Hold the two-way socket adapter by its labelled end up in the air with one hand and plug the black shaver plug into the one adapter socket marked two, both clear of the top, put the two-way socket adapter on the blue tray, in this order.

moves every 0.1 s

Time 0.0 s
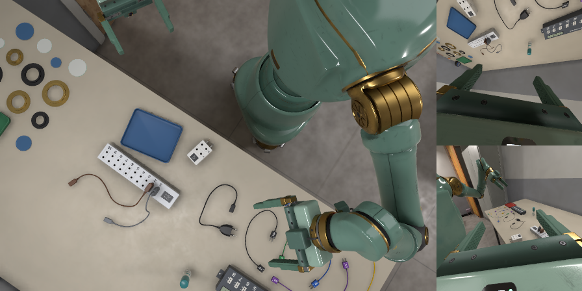C585 R462664323546507412412489453110e482699411 L525665218434573483525501403110e608679216

hold
R501497500e499495503 L501497500
R501491500e498486509 L501491501e506487500
R502484501e498475512 L501484501e510477500
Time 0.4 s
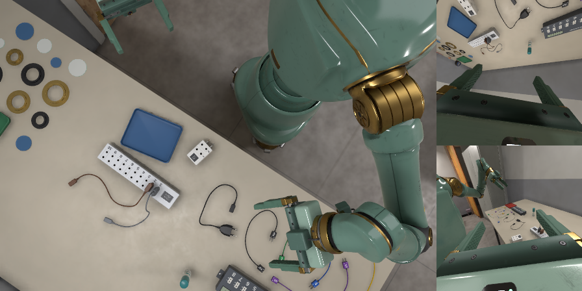C585 R462661322546507412412489453110e482697412 L525663218434573483525501403110e609677216

R502478502e499468511 L502478501e511470500
R501473501e499465509 L502473501500500501500e509467499
R500473500e499467506 L501473500e507468499
R500477500e500471505 L500477500e505473500
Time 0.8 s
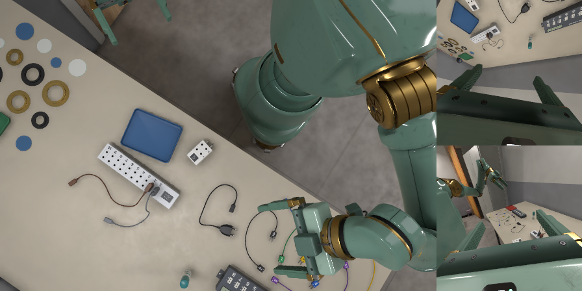C585 R462650323546507412412489453110e481683416 L525652218434573483525501403110e613664215

R500479500e501473504 L500479500e504474500
R501480500e501474503 L500479501e504475500
R500481500e502475503 L500480500e504477501
R500480500e502474502 L501480500e504476501
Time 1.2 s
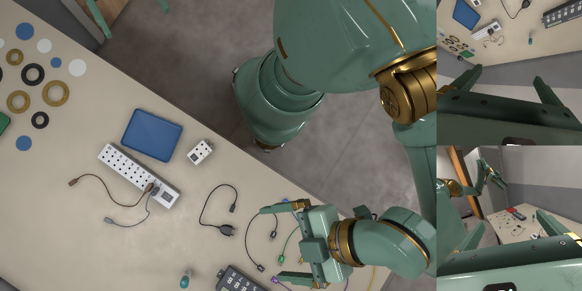C585 R462642323546507412412489453110e482672417 L525643218434573483525501403110e615653215

R500479500e502473502 L500479500e504475500
R500479500e501472503 L500478500e503474500
R500481500e501474503 L500480500e503476500
R500482500e501475503 L500482501e503477501
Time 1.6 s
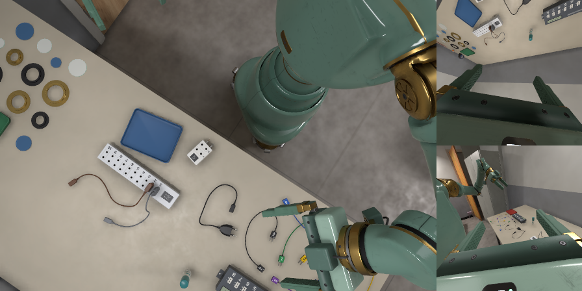C585 R462633323546507412412489453110e482661418 L525635218434573483525501403110e616642215

R500487500e503477503 L500487500500500499500e503482502
Re502485502 L500494500e502490502
Le501497501
hold
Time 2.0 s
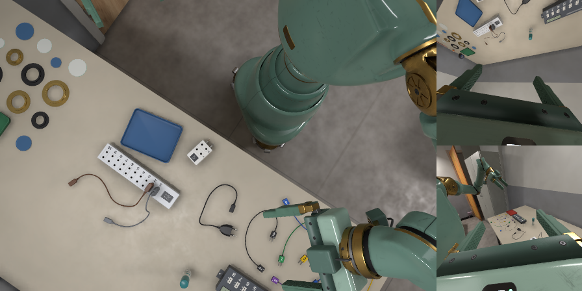C585 R462631323546507412412489453110e483654419 L525633218434574483525501403110e617637216

hold
hold
hold
R500499501 Le496505500
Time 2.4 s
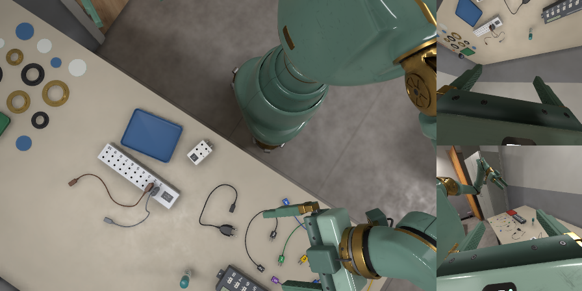C585 R462631323546507412412489453110e483654419 L525633218434573483525500403110e617637216

Le491511500
Le488514500
Le487514501
L499501502502498501460e489512501
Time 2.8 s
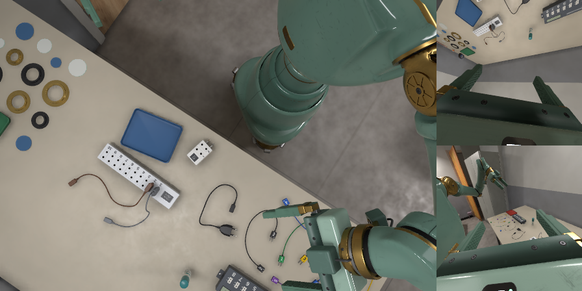C585 R462631323546507412412489453110e483654420 L525633218434573483525501403108e613643216

L497506506506493501460e495505500
L495511509510488501474e500498499
L493514512514483501500e501493498
L492517515516481501500
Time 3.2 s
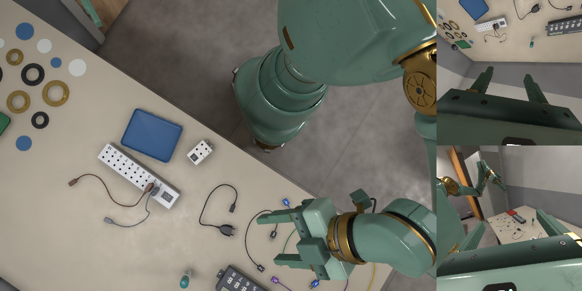C585 R462631323546507412412489453110e483654420 L523637221436575483540514410066e612643216

L491519516516480501500
L491520516516480501500
L491521517516480502500
L490521519516480502500e496482494
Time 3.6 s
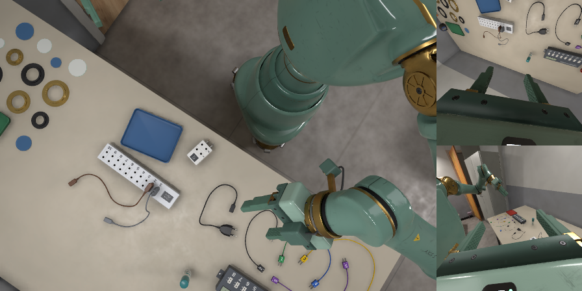C585 R462631323546507412412489453110e483654420 L518647228440578482567535434066e612637214

L489521519515480502500e492478493
L490521518515479502500e487488494
L490522518515479502500e478510498
L489522519515479502500e471526501
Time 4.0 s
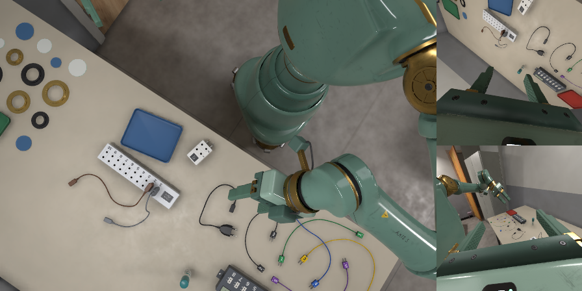C585 R462631323546507412412489453110e483654420 L514657236444581481581548467066e606633212

L488522519515479502500e470530504
L489523518514478502500e472529507
L490524518514478501500e474528509
L490524518514478502500
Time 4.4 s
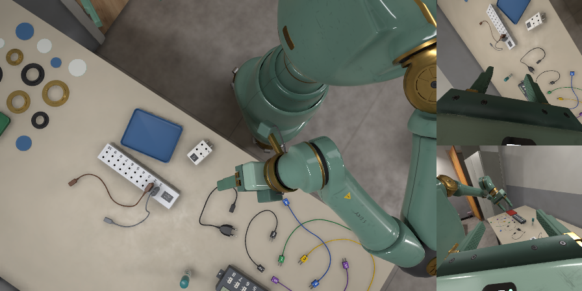C585 R462631323546507412412489453110e483654420 L510666242448583480585553499066e594646214

L489525518513477502500
L489525518513477502500
L490524517513477502500
L491524517513477502500
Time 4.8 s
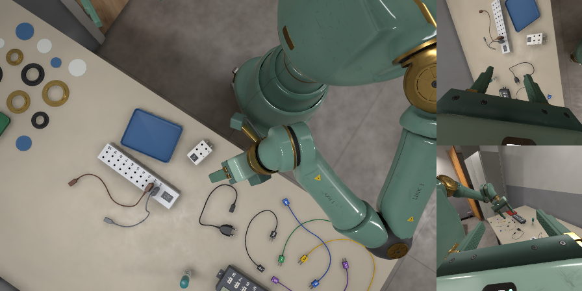C585 R462631323546507412412489453110e483654420 L505678250453586479575551541066e585656220

L490525517512477502500e483525519
L490526517512477502500e485526520
L491525516512477502500e487523520
L491525515512477502500e489521521
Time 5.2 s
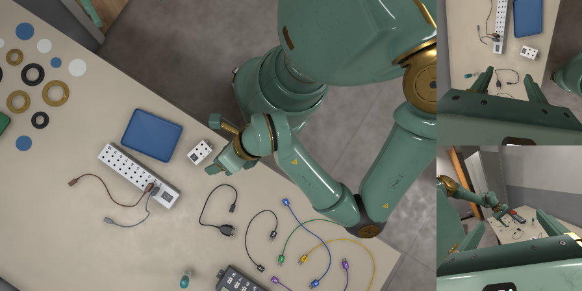C585 R462631323546507412412489453110e483655419 L500689257457588479554544572066e578666228

L491525515511476502500
L492525514510476502500
L492524514510476502500
L492524513510476502500
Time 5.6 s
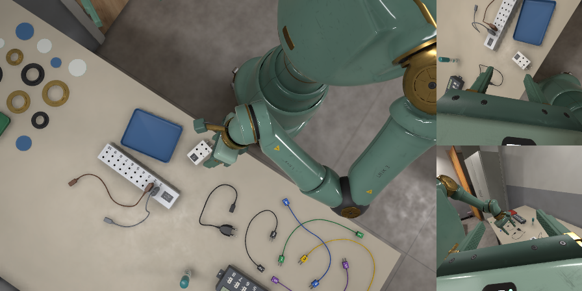C585 R462631323546507412412489453110e483654420 L496699263462590478524533591066e575674237

L492524512510476502500
L493524511510476503500e498518527
L494524510509476503500e500519530
L494523510509476503500
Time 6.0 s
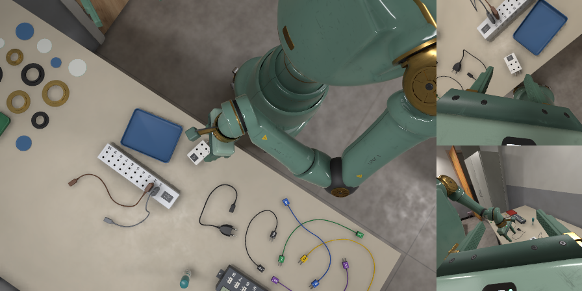C585 R462631323546507412412489453110e483654420 L493710268467592478489520597066e573682248

L494522508508475503500
L495522507508475502500
L496522507508475502500
L496521506507476503500
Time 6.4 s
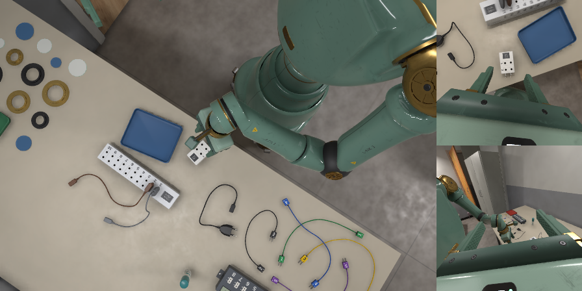C585 R462631323546507412412489453110e483654419 L491718271471593477459509591066e572686258

L497520504507476503500
L498519503506480502500
L498520502504486502500
L498518501502492501500e500500500
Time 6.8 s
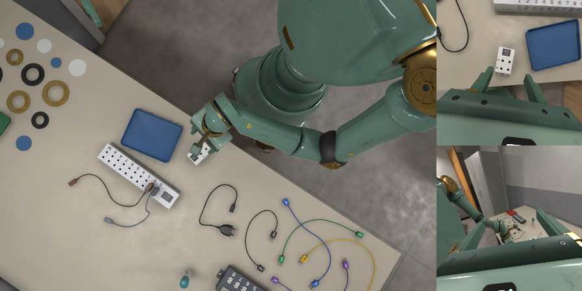C585 R462631323546507412412489453110e483654420 L490727272474594477434500575066e572689264

L499511500
hold
hold
hold
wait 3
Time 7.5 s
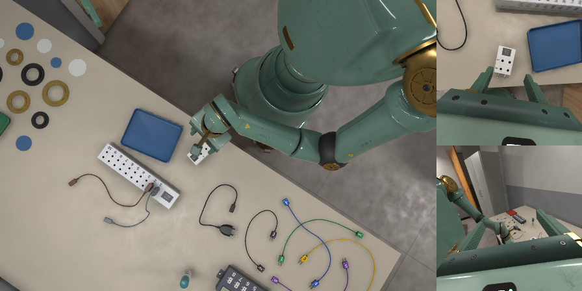C585 R462631323546507412412489453110e483654420 L489730272475594477432500573066e572688264

L504510495
L506522490
L505531490
L501532494
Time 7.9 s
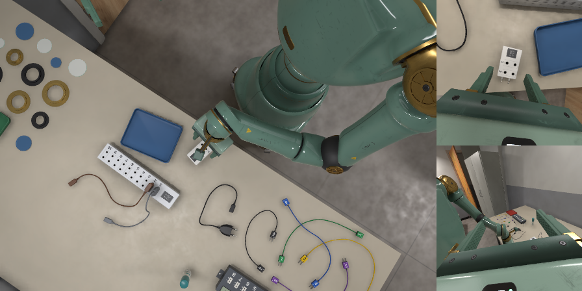C585 R462631323546507412412489453110e483654420 L491738269475594477432500573066e574688261

L499527497
L499518499
L500509500
hold
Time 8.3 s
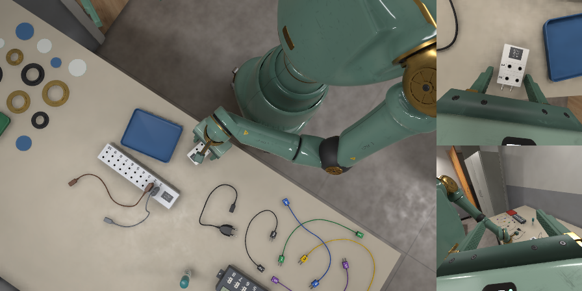C585 R462631323546507412412489453110e483654420 L491746268475594477432500573066e574688261

hold
hold
L500499500500500500460
L500499500500500500460
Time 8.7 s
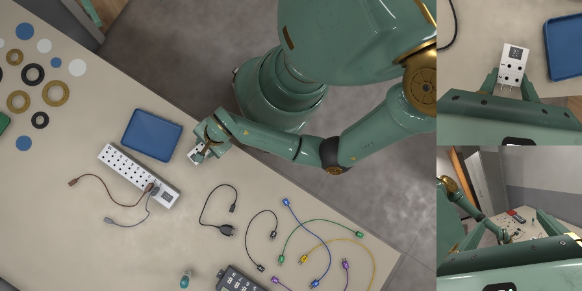C585 R462631323546507412412489453110e483654420 L491746268475594477432500574045e574688261

L500499500500500500460
L500500500500500500490
L500500500500500501490
L501499500500500501490
L501499500
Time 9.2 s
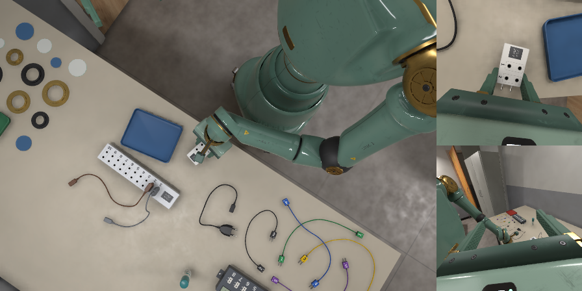C585 R462631323546507412412489453110e483654420 L490746268474594477432500574045e574688261

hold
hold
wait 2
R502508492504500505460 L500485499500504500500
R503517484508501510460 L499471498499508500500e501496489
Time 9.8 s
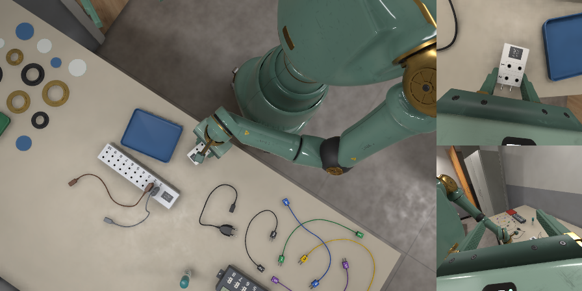C585 R462632322546510412412488453102e483654419 L491744268474594477434500575045e575688260

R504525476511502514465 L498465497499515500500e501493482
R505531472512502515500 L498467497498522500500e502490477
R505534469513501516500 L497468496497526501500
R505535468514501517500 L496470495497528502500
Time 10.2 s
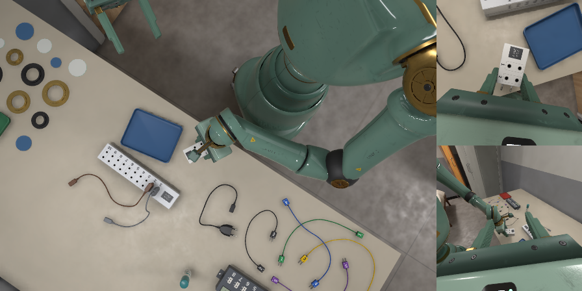C585 R463645310540533415415478452067e480651414 L490731267468593483457502590045e575684252

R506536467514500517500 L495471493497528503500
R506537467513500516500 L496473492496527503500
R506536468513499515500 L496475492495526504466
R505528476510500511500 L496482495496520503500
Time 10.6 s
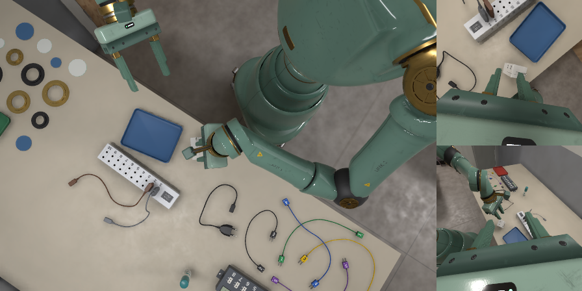C585 R465660297530557424422469446067e477647403 L488719263459591492495507600020e577677240

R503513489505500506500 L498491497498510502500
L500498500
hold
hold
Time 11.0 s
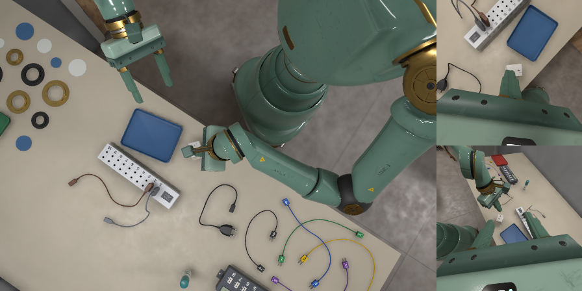C585 R466664294527562427424467444067e476646400 L487717263457590494504508600000e577676238

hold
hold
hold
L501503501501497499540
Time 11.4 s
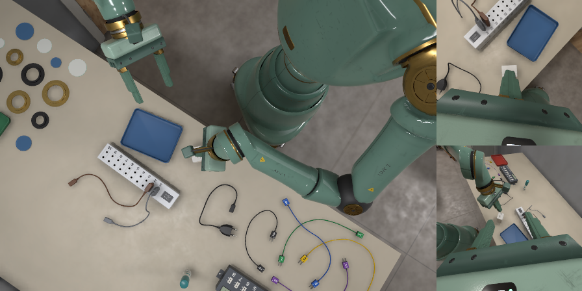C585 R466664294527562427424467444067e476646400 L487717263457590494504508600000e577676238

L502507501503493498540
L503510502504490497540
L503510502503490496540
L503510502503490496500
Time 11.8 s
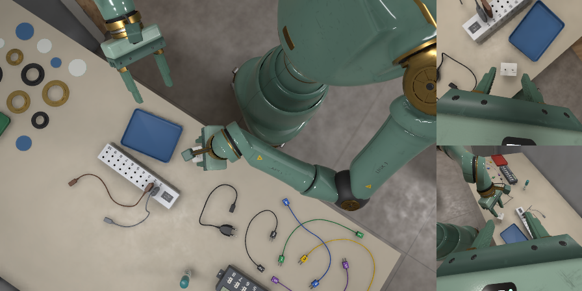C585 R466664294527562427424467444067e476646400 L488721263462592493492504600068e577678241

L502511502504490496500
L499518500503492497500
L494523499502494498500
L491527499
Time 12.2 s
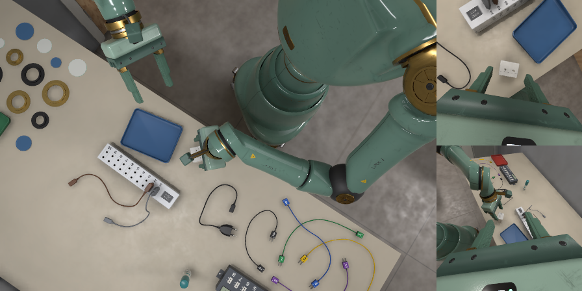C585 R466664294527562427424467444067e476646400 L487729263467594493480500598068e575680245

L489527499
L492523499500500500500
L495516499
L498508499
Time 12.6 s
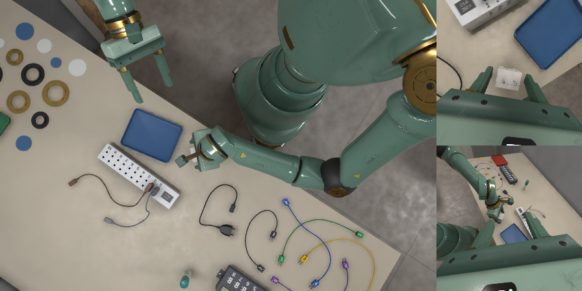C585 R466664294527562427424467444067e476646400 L484738263467594493479500598068e572681248

L499502500500500501500
hold
hold
hold
L501500500500500500460
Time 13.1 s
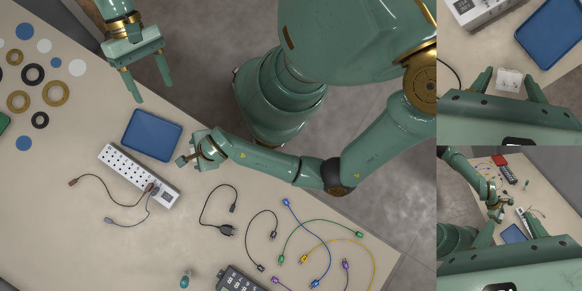C585 R466664294527562427424467444067e476646400 L484739263467594493479500598068e572681248

L501500500500500500460
L500499500500500500460
L500499500500500500490
L500499501500500500490
L500500501500500500490
hold
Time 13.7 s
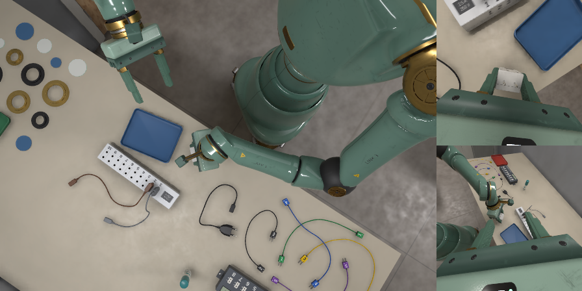C585 R466664294527562427424467444067e476646400 L484739263467594493479500598045e572681248

hold
L501499500
hold
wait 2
R502505498499500497500 L500486500501502501500
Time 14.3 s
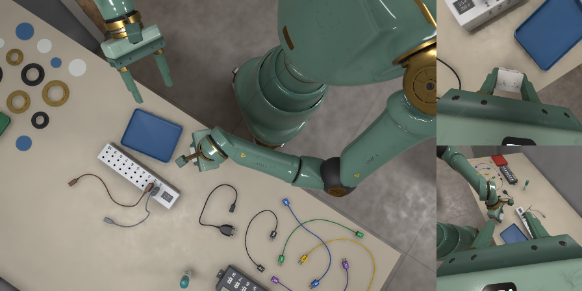C585 R466664294527562427424467444067e476646400 L484739263467594493479500598045e572681248

R503511496498500494500 L500472500502505502500
R504516494498500492500 L500464499505512504500
R504518493498501491500 L501463500509518506500
R504520492498501490500 L501463499510521508500
